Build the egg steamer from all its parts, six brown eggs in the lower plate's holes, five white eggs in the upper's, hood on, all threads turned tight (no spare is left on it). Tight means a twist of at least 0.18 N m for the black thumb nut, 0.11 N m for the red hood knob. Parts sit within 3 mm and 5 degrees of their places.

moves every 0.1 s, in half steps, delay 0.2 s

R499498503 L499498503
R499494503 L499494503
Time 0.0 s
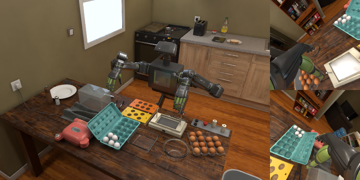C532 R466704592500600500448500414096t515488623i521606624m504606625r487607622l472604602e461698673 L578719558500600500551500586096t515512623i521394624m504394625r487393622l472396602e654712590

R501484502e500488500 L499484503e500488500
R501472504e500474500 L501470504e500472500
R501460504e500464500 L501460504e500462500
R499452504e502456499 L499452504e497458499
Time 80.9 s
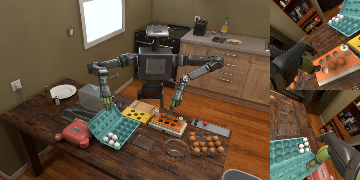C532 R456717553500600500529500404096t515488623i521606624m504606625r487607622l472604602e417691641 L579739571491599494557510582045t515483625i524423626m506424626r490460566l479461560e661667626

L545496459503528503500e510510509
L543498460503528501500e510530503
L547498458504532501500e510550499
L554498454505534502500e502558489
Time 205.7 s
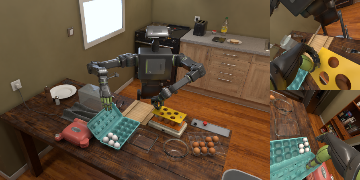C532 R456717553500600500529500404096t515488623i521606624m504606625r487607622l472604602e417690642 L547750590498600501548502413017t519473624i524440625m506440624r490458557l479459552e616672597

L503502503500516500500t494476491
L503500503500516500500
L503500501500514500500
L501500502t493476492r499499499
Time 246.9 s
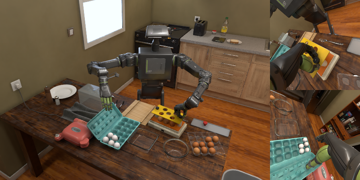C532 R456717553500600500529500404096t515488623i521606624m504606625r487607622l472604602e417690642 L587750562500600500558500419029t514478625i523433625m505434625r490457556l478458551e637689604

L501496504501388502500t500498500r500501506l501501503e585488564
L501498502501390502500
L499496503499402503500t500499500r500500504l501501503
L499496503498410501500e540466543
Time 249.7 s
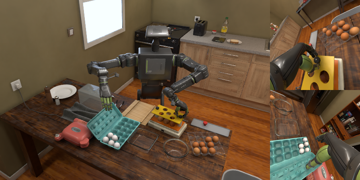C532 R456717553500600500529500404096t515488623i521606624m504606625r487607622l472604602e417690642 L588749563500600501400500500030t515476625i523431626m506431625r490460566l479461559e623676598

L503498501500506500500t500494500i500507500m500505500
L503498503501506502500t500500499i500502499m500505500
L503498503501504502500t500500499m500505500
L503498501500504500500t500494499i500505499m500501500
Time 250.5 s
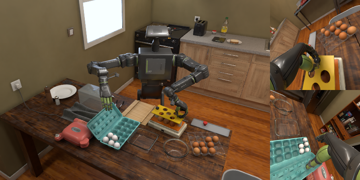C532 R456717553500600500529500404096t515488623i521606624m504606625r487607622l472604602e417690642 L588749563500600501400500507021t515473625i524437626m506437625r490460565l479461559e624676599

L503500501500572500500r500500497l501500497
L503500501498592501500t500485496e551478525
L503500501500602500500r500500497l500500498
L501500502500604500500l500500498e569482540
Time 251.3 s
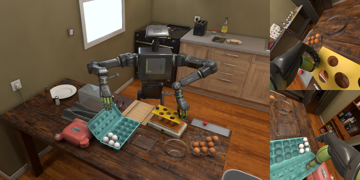C532 R456717553500600500529500404096t515488623i521606624m504606625r487607622l472604602e417690642 L588750562501600500469500595019t515471625i524436626m506437625r490459558l479460552e647669612

L499502504501590502500r499499498l500499499
L500504506503576501500e517478524
L498504507503566501500e494460508
L500504506503558501500t503483495i498512496m499510496r500498499l500499500
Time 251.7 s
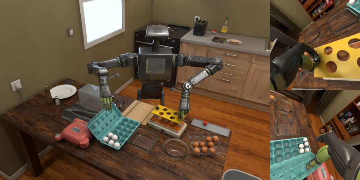C532 R456717553500600500529500404096t515488623i521606624m504606625r487607622l472604602e417690642 L588750562501600499538500592019t514470625i524436626m506436625r490459557l479459551e656667621

L499502504503548501500e495492498
L499502504500542500500e513532500
L499502504501542502500t505482495e522556503
L499502504503546501500e522572501
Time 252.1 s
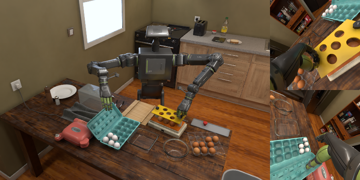C532 R456717553500600500529500404096t515488623i521606624m504606625r487607622l472604602e417690642 L587750562501600499572500569019t513471625i524437626m506436625r490457556l478458551e656665622

L498502505503556501500e516584499
L498502507503566501500e502586489
L498500507503576501500e485574475
L498502507504590501500
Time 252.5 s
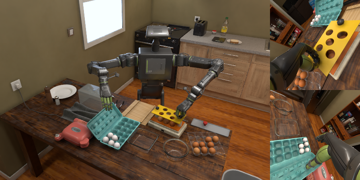C532 R456717553500600500529500404096t515488623i521606624m504606625r487607622l472604602e417690642 L588750562501600498593500537019t514471625i524437626m505437625r490457556l478458551e659680622

L501502508504600501500
L501500508503604501500
L501500508503604501500e420512439
L501500508504604499500e410502440
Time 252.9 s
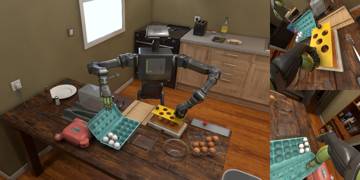C532 R456717553500600500529500404096t515488623i521606624m504606625r487607622l472604602e417690642 L588750562500600498596499471019t514471625i524437626m505437625r490457556l478458551e649689612

L501500508504598499500e410496447
L501500508504580499500t505481494m500508497e425496460
L503500508502554499500e452500477
L503500508502528499500e472504486
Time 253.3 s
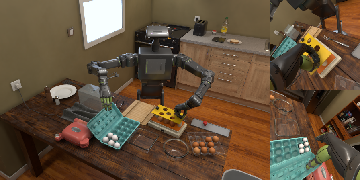C532 R456717553500600500529500404096t515488623i521606624m504606625r487607622l472604602e417690642 L587750562499600499552499415019t515472625i524438626m505438625r490457556l478458551e633688602

Lt503480494i498510497m501506498e488502496
hold
hold
L502500506504498499500t502488497i499506498m500504498
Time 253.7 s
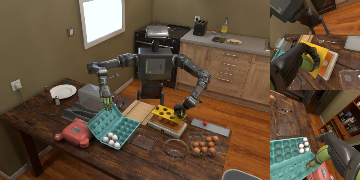C532 R456717553500600500529500404096t515488623i521606624m504606625r487607622l472604602e417690642 L587750562499600498536499407019t515472625i524438626m506438625r490457556l478458551e630688600

L503500508504496499500t500498500i500501500m499501500
L503500508502494499500t500502500i500498500m499499500
L504500505503490501500t501503500i500496500m500496500
L501498504500472500500t501504500i500492500m500493500r500501501l500501501
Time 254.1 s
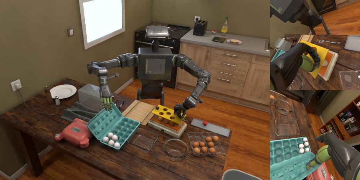C532 R456717553500600500529500404096t515488623i521606624m504606625r487607622l472604602e417690642 L587750563499600499537499407021t515474625i524438626m506437625r490457556l478458551e631688601

L500498500498446501500t501503499i500494500m500493500r500501502
L500498500498416501500t500501499m500496500r500502506l501502505e565498535
L501498502500396500500t500499499r500501504l500501503
L501496504500388500500r500502507l501501506e583490556
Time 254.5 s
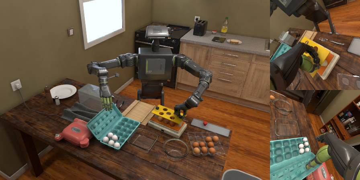C532 R456717553500600500529500404096t515488623i521606624m504606625r487607622l472604602e417690642 L587750562500600498563498422032t516477625i524431626m506430625r490458557l478459552e639688605

L499498504500388500500
Re501502497 L499496503499396503500r500501504l501501504e561478553
L501498502499404503500r500500502l500500502
L500496500500416500500e528462531
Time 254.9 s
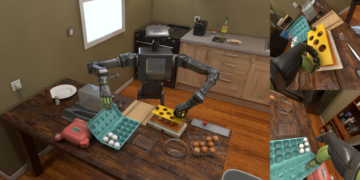C532 R456717553500600500529500404096t515488623i521606624m504606625r487607622l472604602e417690642 L587750562502600499600497492031t516476624i524430626m506430625r490460565l479461558e655685617

L498498501501430502500e513454519
L501498502499440503500
L501498504500442500500e503474508
L501496502500442500500e506500506
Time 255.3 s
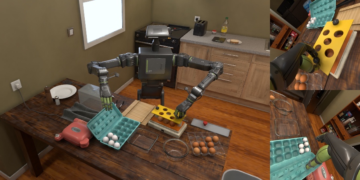C532 R456717553500600500529500404096t515488623i521606624m504606625r487607622l472604602e417691642 L587750562502600500587499548031t516476624i524430626m506430625r490460566l478461559e659676622

L501500502502438499500e504530501
L502500499500434500500e504538499
L504498499498432501500
L502496499498422501500
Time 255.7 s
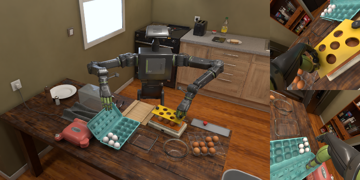C532 R456717553500600500529500404096t515488623i521606624m504606625r487607622l472604602e417690642 L587750563502600501558498581031t516476624i524430626m506430625r490460566l478461559e661680623

L500496500500408500500
L502496499499396498500
L502498499499390498500e427504434
L503498501500388500500
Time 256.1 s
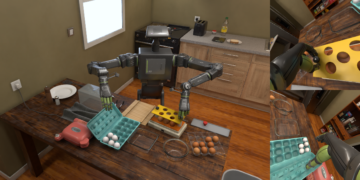C532 R456717553500600500529500404096t515488623i521606624m504606625r487607622l472604602e417690642 L588750562501600502500498600031t516476624i524430626m506430625r490460566l478461559e654683616

L503496503502386499500
Re501500497 L501498504502386499500e412502448
L500500506502386499500e410462455
L501498504501398497500e416444466
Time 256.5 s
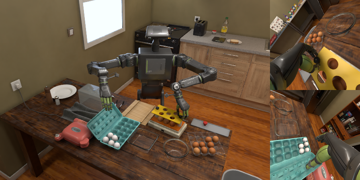C532 R456717553500600500529500404096t515488623i521606624m504606625r487607622l472604602e417690642 L588750562499600502426498567031t516476624i524430626m506430625r490460566l478461559e637685604

L503496503501418497500e433452479
L503496503502448499500
hold
L503498503501496502500
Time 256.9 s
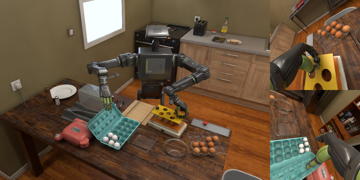C532 R455717553500600500529500404096t515488623i521606624m504606625r487607622l472604602e417690642 L588750563499600501400499502031t516476624i524430626m506430625r490460566l478461559e624676599

hold
L501498502500500500500t499500500i499502499
L500498500500502500500t499496500i499506499m500504500
L500498500500504500500i500505500
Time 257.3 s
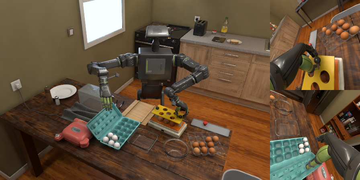C532 R456717553500600500529500404096t515488623i521606624m504606625r487607622l472604602e417690642 L588750563498600502400498500031t516476624i524430626m506430625r490460566l478461559e624676599

L503498501500504500500m500504500
L503498501500504500500t500496500i500503500m500504500
L503498501500504500500t500501500i500505500m500504500
L503498501498506501500i500501500m500504500
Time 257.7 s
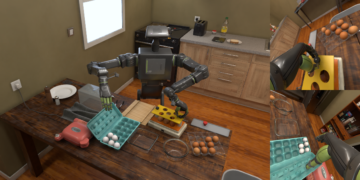C532 R456717553500600500529500404096t515488623i521606624m504606625r487607622l472604602e417690642 L588750562499600502400498503023t515473624i524435625m506435625r490460566l478461559e624676599

L503498501498506501500m500504500
L501498502500504500500m500504500
L501498504500516500500t501492499i499505499m500502499
L501500504500534500500t502482495i498510497m500507496r500500497l500500498
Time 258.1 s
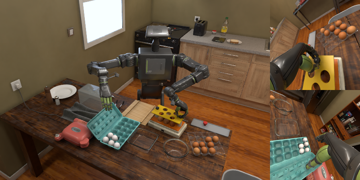C532 R456717553500600500529500404096t515488623i521606624m504606625r487607622l472604602e417690642 L588749562499600502400499506022t515475624i524436626m506438625r490460566l478461559e625676599

L503500503501554502500t502480495i498512497m500508496l501500497e523482511
L503500503501572502500t502478493i498513496m500509496r500500497
L503500501500582500500t502477492i498514495m500509496r500500497l501499498
L501500502500586500500t502476492i498515495m500510496r500500497l501500498e552486527
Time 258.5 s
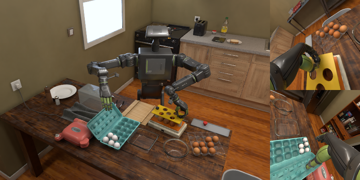C532 R456717553500600500529500404096t515488623i521606624m504606625r487607622l472604602e417690642 L588750562499600502407498536018t515472624i524437626m506439624r490460563l479461557e630673601

L501500502500586500500t502473490i498517494m499512495l500500498
L499500503500586500500t502477492i498515495m499511496r500500497l500500498e557490535
L499500504501586502500t502473490i497516494m499512494l500500498
L499502504501586502500t503470488i496518493m500514493r500499497l500499498e560496545
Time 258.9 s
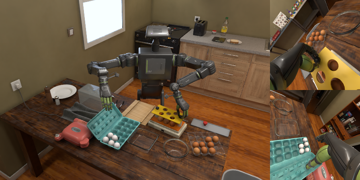C532 R456717553500600500529500404096t515488623i521606624m504606625r487607622l472604602e417690642 L588750562501600502447499585018t515471624i525437626m506440625r490460560l479460555e642670608

L499502504501586502500t504468486i496520492m500515492l500499498
L498502507500586500500m500515493l500499498e556518544
L498502507500582500500t505468487r499499499
L498502507503578501500l500499499
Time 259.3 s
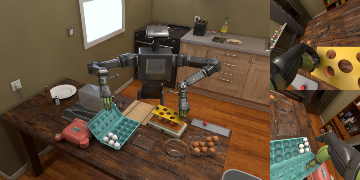C532 R456717553500600500529500404096t515488623i521606624m504606625r487607622l472604602e417690642 L588750562502600501509498600017t514470624i523437626m506439625r490459557l479459552e654671618

L499502509503572501500
L499502509503564501500m498517492r500499499
L499502509503556501500
L498502507503554501500e508534499
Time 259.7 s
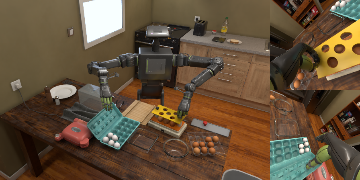C532 R456717553500600500529500404096t515488623i521606624m504606625r487607622l472604602e417690642 L588750562503600500561499580017t513470624i523437625m507439625r490458557l478458551e658669622

L498502507503558501500e512566498
L498502507503562501500e506574494
L499502509503568501500t506468486m500515492r500499500e495572487
Re502504495 L499500509503578501500e479558476
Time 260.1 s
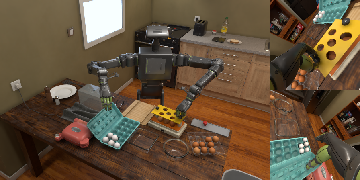C532 R456717553500600500529500404096t515488623i521606624m504606625r487607622l472604602e417690642 L587750562503600498588499548017t514471624i523437625m505440625r490458556l478458551e660679622

L499500509502586499500
L499500509502588499500i498521492m501514493
L499500509504580501500
L501500508504566501500
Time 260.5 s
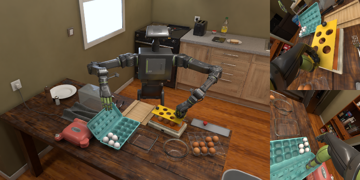C532 R456717553500600500529500404096t515488623i521606624m504606625r487607622l472604602e417691642 L587750562502600496600498491017t516471624i523437626m504441624r490457556l478458551e653688616

L501500510504546501500e462504471
L500498513503522501500t499468487m501512494
hold
L501498510504502499500t497468486
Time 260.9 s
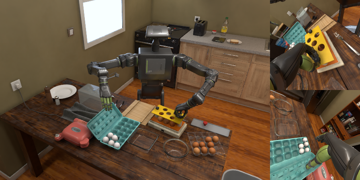C532 R456717553500600500529500404096t515488623i521606624m504606625r487607622l472604602e417691642 L587750562500600496588498452016t520471624i525437626m505442624r490457556l478458551e647689610

hold
hold
Lt496468486
L500500506503504501500
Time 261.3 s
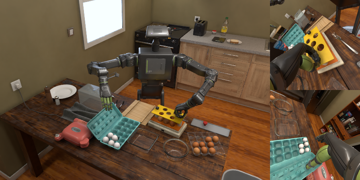C532 R456717553500600500529500404096t515488623i521606624m504606625r487607622l472604602e417691642 L587750562501600497587498451016t520471624i525437626m506441625r490457556l478458551e647689610

L500502506503514501500
L502502506502524499500t495468486
L502502506502532499500
L502502506502536499500
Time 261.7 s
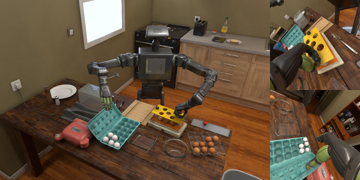C532 R456717553500600500529500404096t515488623i521606624m504606625r487607622l472604602e417691642 L587750562500600497584498446016t520471624i525437626m506441625r490457556l478458551e645690609

L502502506502532499500t494468486
L502502506502522499500
hold
Lt492468486
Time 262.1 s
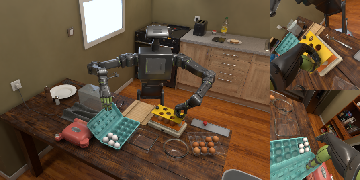C532 R456717553500600500529500404096t515488623i521606624m504606625r487607622l472604602e417691642 L587750563500600497570498429016t520471624i525437626m506442624r490457556l478458551e640690606

hold
hold
L503502503502510499500
L503502503502516499500
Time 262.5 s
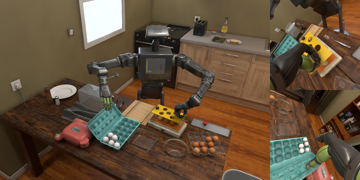C532 R456717553500600500529500404096t515488623i521606624m504606625r487607622l472604602e417691642 L587750563500600497569498427016t519471624i525437626m506441625r490457556l478458551e640690605

L503502503500518500500t492468486m500511495e484498491
Re500498500 L503502503500516500500
L504502505502510499500
L503502503502506499500t491469486
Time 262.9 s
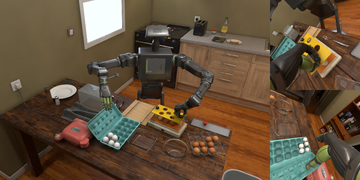C532 R456717553500600500529500404096t515488623i521606624m504606625r487607622l472604602e417691642 L587750563499600497561498421016t519470624i525437626m506441625r490457556l478458551e638690604

hold
hold
L504502505500508500500
L504502505500514500500t490469486
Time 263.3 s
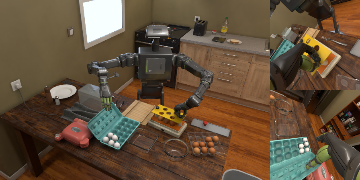C532 R456717553500600500529500404096t515488623i521606624m504606625r487607622l472604602e417690642 L587750563499600497559498419016t518470624i525437626m506441625r490457556l478458551e637690604

L503502503502518499500
L503502503502518499500
hold
hold
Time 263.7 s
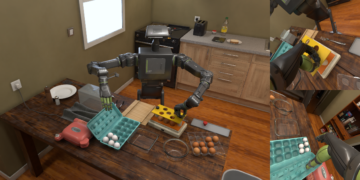C532 R456717553500600500529500404096t515488623i521606624m504606625r487607622l472604602e417690642 L587750563499600498551498414016t517471624i525437626m506441625r490457556l478458551e635690603

L504502505500510500500
L504502505500514500500
L504502505501516497500
L503502503501516497500
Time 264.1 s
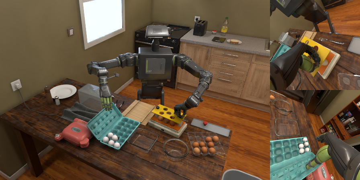C532 R456717553500600500529500404096t515488623i521606624m504606625r487607622l472604602e417690642 L587750563498600497546498411017t516471624i525437626m506441625r490457556l478458551e634690602

hold
L504502505500506500500
hold
hold
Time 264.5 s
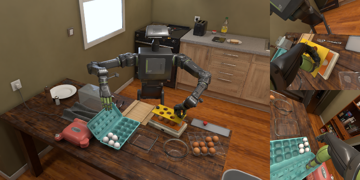C532 R456717553500600500529500404096t515488623i521606624m504606625r487607622l472604602e417690642 L587750563499600498540498408017t516471624i525437626m506441625r490457556l478458551e632690601

hold
Ri501500500r500492501l500499501 Lt490468486m500510495
Ri502500500m501500500r500462496l502480507
Rm502500500r502437471l505448499
Ri502500500m502500500r502445450l507437472
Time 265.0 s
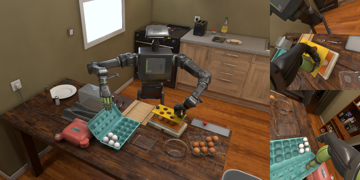C532 R456717553500600500529500404096t515488623i522605624m504606625r487595623l472600604e417690642 L587750563499600497539498408017t516471624i525437626m505441624r490457556l478458551e632690601

Rr502471450l505456452
Rr501494474l502485459
Rl500500480
Rr501500498
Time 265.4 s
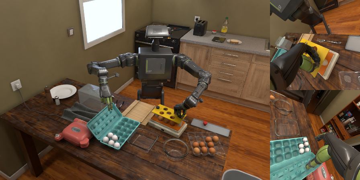C532 R456717553500600500529500404096t515488623i524605624m506606625r489540570l478538565e417690642 L587750563499600497539498408017t516471624i525437626m505441624r490457556l478458551e632690601

R499498503500502500500l501500498 Lt494483495i498511497m500505498
R494500502498508501500r500500498 Lt501500500i500501500m500501500
R485502501496516501500r500500498 Lt500502500i500498500m500498500
R475506502496526501500 L503500503t499504500i500496500m500495500
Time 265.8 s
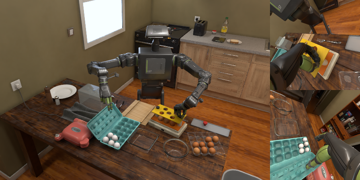C532 R455717553500600500527499404096t515488623i524605624m506606625r490540568l479539560e417690642 L587750563499600497539498408018t516472624i525437626m505441624r490457556l478458551e632690601

R469508502496532501500 Lt498507499i500492499m500488500r500501502l500501501
R467508503497534503500 L503496503t498507500i499492500m501487501r500502504l500500503
R467508503495534504500 L503488503t499503500i499495499m502489500r500501503l500501503
R465508502494536502500 L501476504t499500501i499499500m501497501r500501506l501502506
